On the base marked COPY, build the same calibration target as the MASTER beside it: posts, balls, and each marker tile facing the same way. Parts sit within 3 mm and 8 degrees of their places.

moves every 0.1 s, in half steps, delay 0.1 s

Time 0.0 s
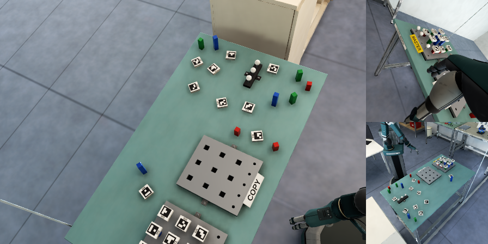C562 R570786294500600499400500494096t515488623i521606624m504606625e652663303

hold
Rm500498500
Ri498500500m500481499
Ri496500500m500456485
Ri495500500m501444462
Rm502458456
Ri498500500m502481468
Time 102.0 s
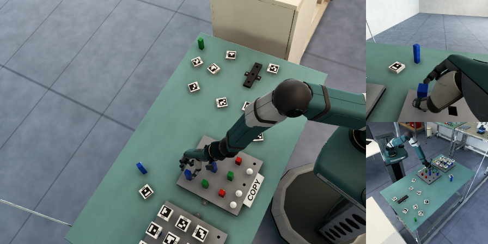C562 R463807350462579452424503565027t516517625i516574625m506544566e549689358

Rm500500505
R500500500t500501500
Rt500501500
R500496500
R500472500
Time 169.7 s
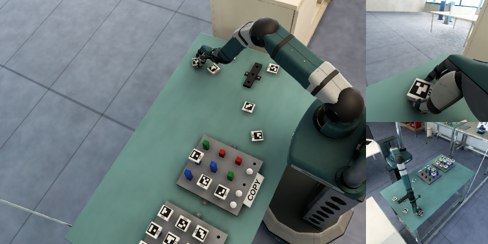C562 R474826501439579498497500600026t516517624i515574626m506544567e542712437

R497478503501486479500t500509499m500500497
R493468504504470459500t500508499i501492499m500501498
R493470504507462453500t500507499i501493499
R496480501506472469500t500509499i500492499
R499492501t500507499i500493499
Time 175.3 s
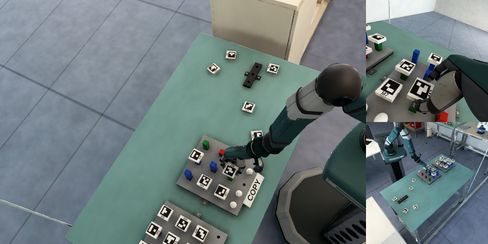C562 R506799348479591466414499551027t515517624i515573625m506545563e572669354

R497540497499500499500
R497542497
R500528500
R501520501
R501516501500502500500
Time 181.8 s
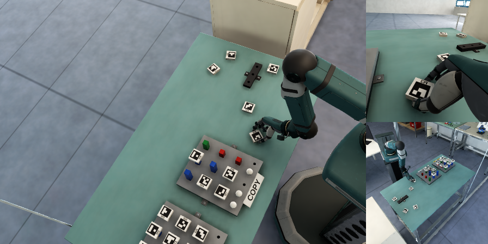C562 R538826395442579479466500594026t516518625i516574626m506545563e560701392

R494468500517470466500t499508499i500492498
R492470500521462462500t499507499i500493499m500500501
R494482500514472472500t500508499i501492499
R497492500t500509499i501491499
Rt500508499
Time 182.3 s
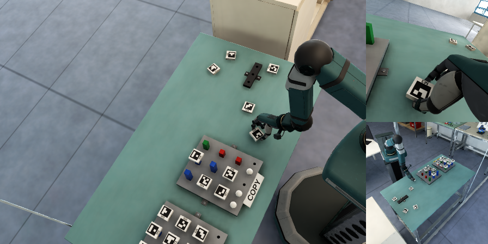C562 R538820395466592479446499584027t515518625i515574626m506545563e567686387

Rt500505499i500494499
R494496497500498500500t500504499i500496499m500500502
R473480484500492500500m500499503
R445464470500486500500i501496499
R415454452500478500500t500506499i501494499
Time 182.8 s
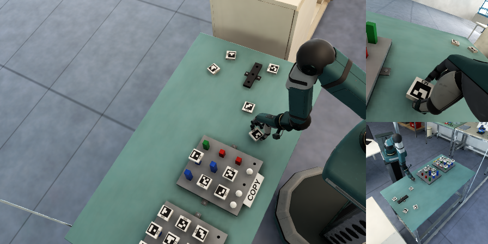C562 R536819394468592478444500583027t515517624i515574625m506544565e568683385

R394452439500474500500t500507499
R384452432499474501500t501508499i501493499m500501499
R383452430499476501500i501492499m500501498
R384452429499478501500t501509499i501491498
R381452429500478500500t501510499i501490498m500500498
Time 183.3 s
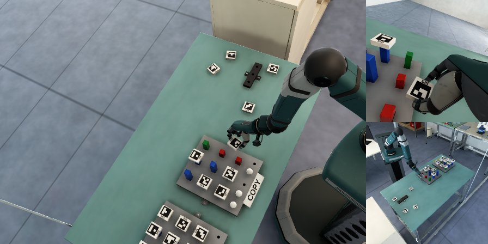C562 R510807379473592472428500570027t515517624i515574625m506545565e569675370

R381458429500480500500
R381464429499482501500i501491499
R381478426499484501500
R383492427499484501500
R400502439500488503500
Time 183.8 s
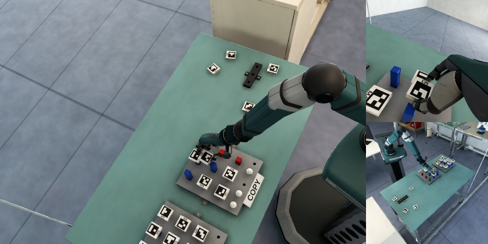C562 R480797361478592468417500556026t515518624i515574625m506545563e565676359

R424504454500490503500
R458502474
hold
hold
hold
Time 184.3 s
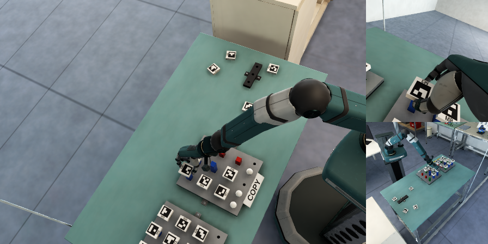C562 R464798351480592466413500550026t515518624i515574625m506545563e558684355

hold
R499508499
R500514497
R500520497
R500520500
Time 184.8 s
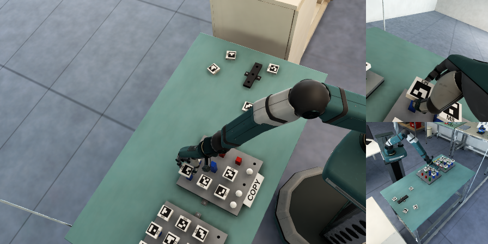C562 R464799351480592466413499550026t515518624i515574625m506545563e558685355

R500520500
R500518500
R500510500
hold
hold
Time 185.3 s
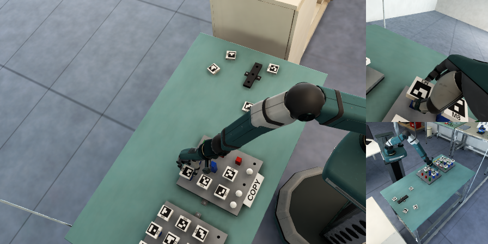C562 R464804351480592466413499550026t516518624i515574625m506545563e556688355

hold
Rt500505499i501495499
Rt499500500i499500500
Rt500498500i500502500
R500500500t500496500i500504500
Rt500492500i500509500m500499503
Rm500499506
Rt500496500m500500506
Rm500500506
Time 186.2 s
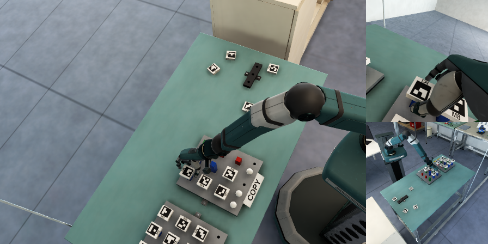C562 R464804351480592466413499550039t515510624i515583625m506543568e556688355

Rm500500505
hold
R500488500t500501500m500500502
R500468500m500500501
R514462514503500500500
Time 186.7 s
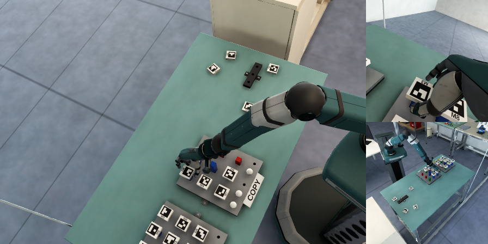C562 R463802351480592466413499550039t515509624i515584625m506544574e556688355

R535474538508498497500
R556488565516496496500
R570494582518494496500
R579502591520494494500
R582516594521496493500
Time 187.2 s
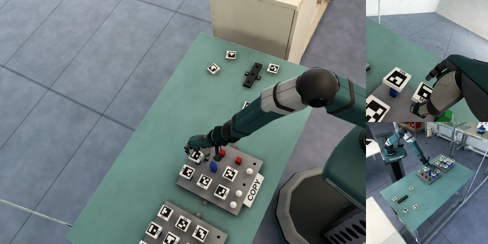C562 R476797365483595476412496547039t515510624i515584625m506543574e563679359

R580528595520496492500
R579534596520496492500
R579534594518498490500
R579536594518498490500
R579536594518498490500
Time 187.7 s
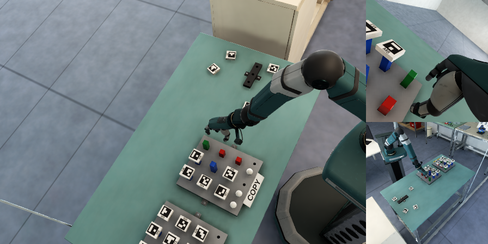C562 R496805389490599492410494544039t515510624i515584625m506543574e567676370

R579536596518498490500
R580534598517500489500
R582536596516500487500
R580536595516500487500
R577536595516500487500
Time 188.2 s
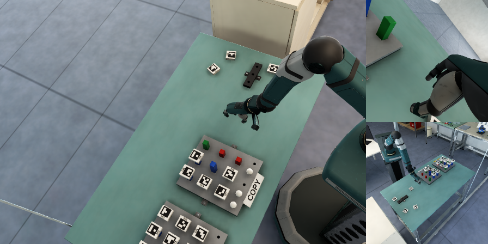C562 R517814413500600508410497542039t515510624i515584625m506543574e570679383

R570534585513502487500
R558530569510502490500
R538522544507500493500
R518510521
hold
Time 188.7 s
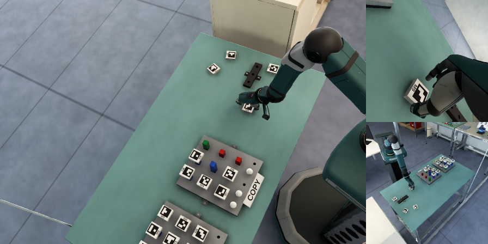C562 R531821429508598517410500543039t515510624i515584625m506543574e574684395

hold
hold
R501508501t500505500i501495500
R501518501499502501500
R500522503i500495500
R499518501t500504500i500495500
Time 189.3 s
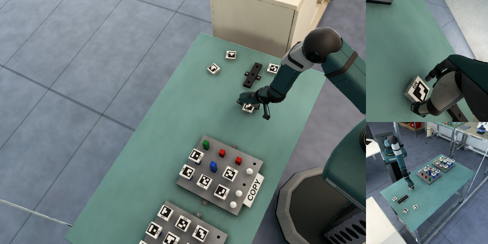C562 R531823430508598517410500543034t516513624i515580625m506543574e573686397

R500510500i500495500
Rt500503500i500495500
Rt500504500i500495500
Rt500499500i500499500
R500502500500500500500t500503500i500496500
R500502500499502501500t500507499i501492499m500500497
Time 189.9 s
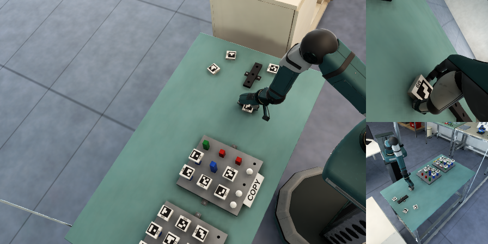C562 R531825430508598516410500544028t515516624i515575626m506543574e573688398

R501502501491516506500t500510499i501491499
R503502506480532511500t501511498i501490498m500500497
R504502507472548520500t502510499m500500497
R506502509469556525500m500500497
R508502506470560530500m500500497
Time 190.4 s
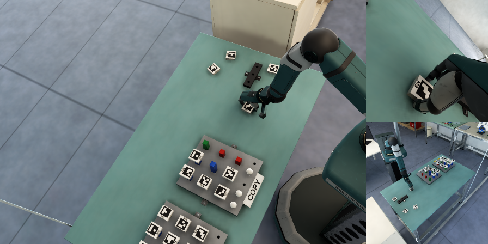C562 R531826430500600501424499565026t515518624i515574625m506544570e573688399

R508504506473560535500
R510504504474560540500m500500497
R513506501477558545500
R513508501481554549500
R513510499486546551500m500501497
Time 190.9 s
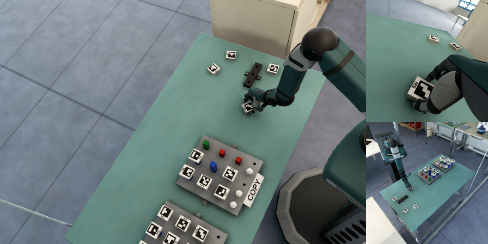C562 R532825431462592487467499594026t515518624i515574625m506544566e574691402

R510510499489536545500
R507508499494526537500
R504506501497514523500
hold
hold
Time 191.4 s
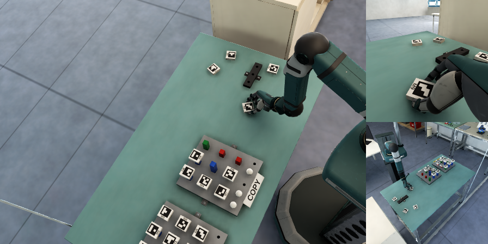C562 R533826431434575494491500600027t516517624i515574625m506545563e572700406

hold
Rt499505499i500495499
Rt500501500i500500501
Rt500498500i500502500
Rt500496500i500504500
R500502500t500492500i500510500m500499503
Rt499492500i500511500m500500506
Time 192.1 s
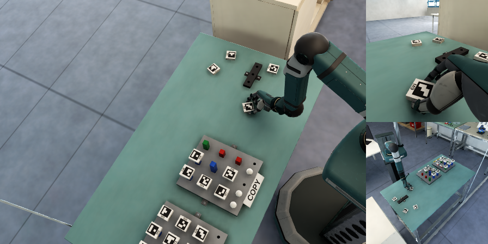C562 R533826431434575495491499600030t517515624i515575625m506545563e572701406

Rt498493500i499510500m500500506
Rt498495500i500507500m500500506
Rm500500505
Rt498499500m500499505
R499494501501494490500t499506500i500495500m500500502
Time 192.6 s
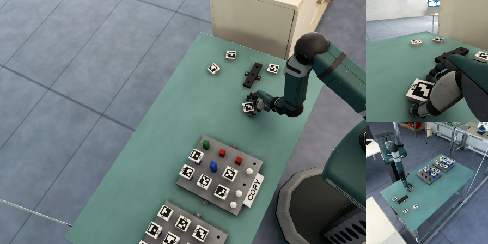C562 R533826431434575494491500600044t516507625i515588626m506544571e572701406

R493478501506480472500t499511500i500490500m500500498
R489472503510464453500t499511500i500489500m500500497
R487476501517448441500t500509499i500491499m500500497
R486486500523434438500t500494500i500504500m500500503
R484492499528426444500t500492500
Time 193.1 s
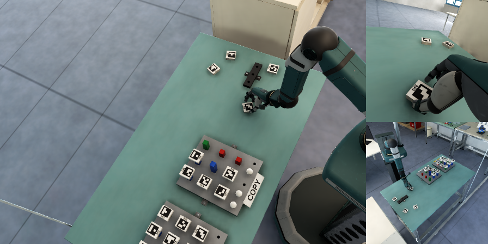C562 R532823431460591488468499595028t515518624i515577625m506544571e575690402

R487496496533422451500
R490498493538422456500
R492498491544420465500
R494500489551422472500
R499502487555424479500
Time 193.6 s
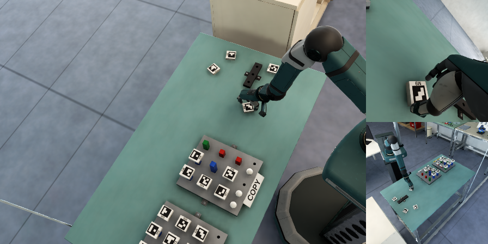C562 R531822431505599510415500552039t515510625i515584626m506544574e574685397

R501504484562428483500
R504506487561438490500
R504506490555454496500
R503504494538470499500
R501502496520486500500
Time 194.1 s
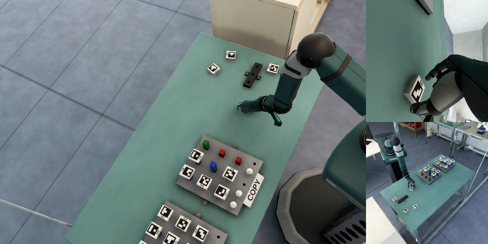C562 R531822429498580560400500497039t515510625i515584626m506544574e569690395

hold
hold
hold
R501510501t500507500i500495500
R500518503
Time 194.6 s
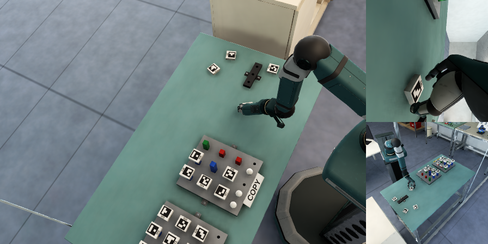C562 R531822429494575566400500491039t515510625i515584626m506544574e568692396

R500520503
R501518501t500504500i500495500
Rt500503500i500495500
Rt500503500i500495500
Rt500499500i500499500
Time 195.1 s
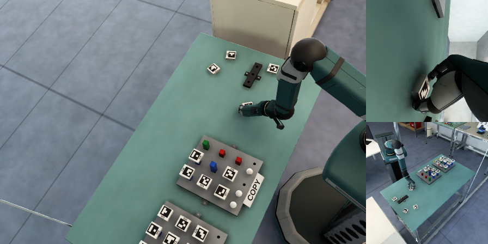C562 R531826430494575566400500491028t515517625i515576626m506544574e567696397

R500502500t500504499i500496499m500500499
Rt501508499i501492499m500500497
R500500500496502501500t501510499i501491499
R500498503482512501500t501510499i501490499m500500497
R497498506466526500500m500500497
R496498510455538503500m500500497
R497498511448548504500t503509499m500500497
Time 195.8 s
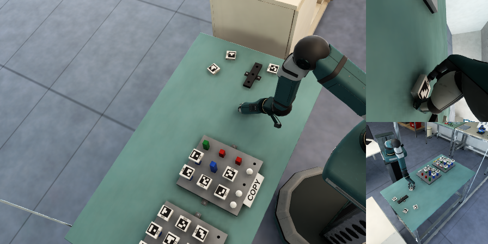C562 R531826430501584554400499503026t513519624i515575625m506544570e568693397

R499498510448554510500
R500500508450558513500m500500497
R503502508456560518500
R504504510459562521500m500500497
R506504509463564525500
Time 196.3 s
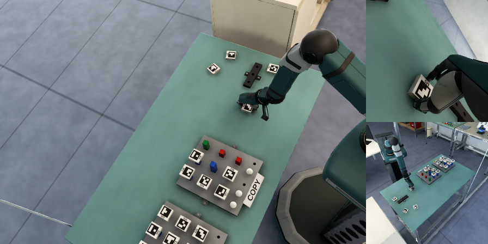C562 R531825430506599511414499551026t514519624i515575626m507544566e572688398

R507504507467564530500m500501498
R511504506470564535500
R511506506473562538500
R511508503477558542500
R513508501480554545500
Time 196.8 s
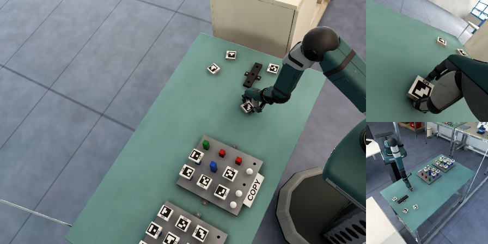C562 R531825431475596487454500589026t515518624i515575626m506545564e574689401

R511510500484544541500
R508506500491530531500
R503492500499506507500
R496478501504482482500
R490470501511462463500t500509499i501492499m500500499
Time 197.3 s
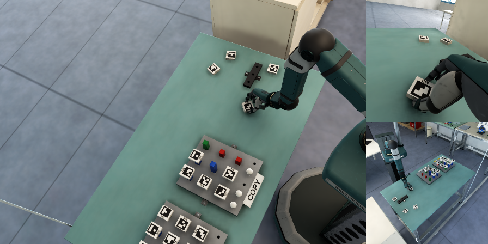C562 R532824431452587488477500597026t516518625i515575626m506545564e574694404

R492472500516454459500t500507499i501493499
R494482500511466472500t500508499i501492499
R497492500i501493499
Rt499504499i500496499m500500502
Rm500499503
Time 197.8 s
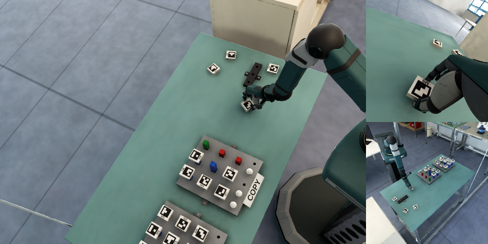C562 R531820431477596487453500588026t516518625i515575626m507545563e576685399

R499498496t499505499i500495499m500499503
R493488470500494500500t501506499i501494499
R486476441500486500500t501507499i501493499
R476474408500480500500t501508499i501492499m500501499
R471476388500474500500t501509499i501491499m500501498
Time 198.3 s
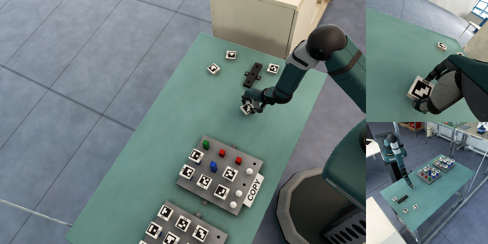C562 R530817423477596486448500585026t515518624i515575625m506544566e576682396

R468480377500472500500t501510499i501490499
R466480370499470501500m500500498
R465480368499468501500
R465480368499468501500
R466480370497468500500
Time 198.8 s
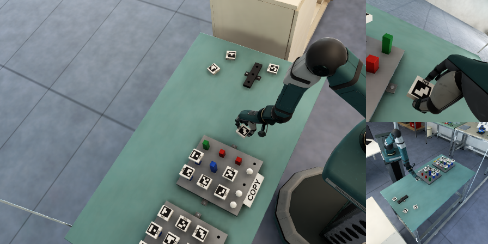C562 R522812392482596481428500569026t515518624i515575626m507545563e571676379

R466480373497468500500
R471484391500472500500
R478488415499480501500
R487494450497488500500
R494498477
